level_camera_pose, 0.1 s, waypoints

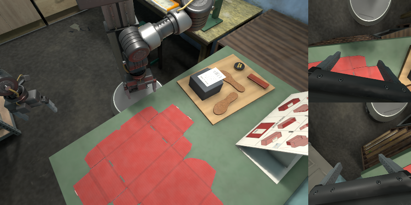R -520 609 349, 0 100 -1, 95 0 30, 110. L -91 631 458, 0 100 -1, 95 0 30, 110. Base. Camera 727, -4 84 54, 100 5 0
R370652337500600499595500530110 L477658365500600499595500530110 B500500500

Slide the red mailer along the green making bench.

R370653336500600500595500530110 L478659363500600500595500530110 B522500506
